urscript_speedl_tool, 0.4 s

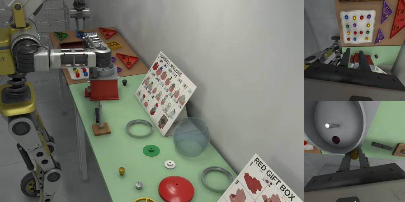R -276 856 1576, 0 100 1, 64 0 -76, 24. L -386 718 1874, 0 100 0, 99 0 13, 26. Base. Camera 1024, 3 54 84, 100 -5 0

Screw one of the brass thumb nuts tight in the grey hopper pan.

speedl(in_tool([0.001, 0.001, 0.000, -0.01, 0.00, 0.28]), a=5) # right
rq_move(255) # right
speedl(in_tool([0.000, 0.000, 0.000, 0.00, 0.00, 0.00]), a=5) # left
rq_move(194) # left
set_base([0.000, 0.000, 0.000])
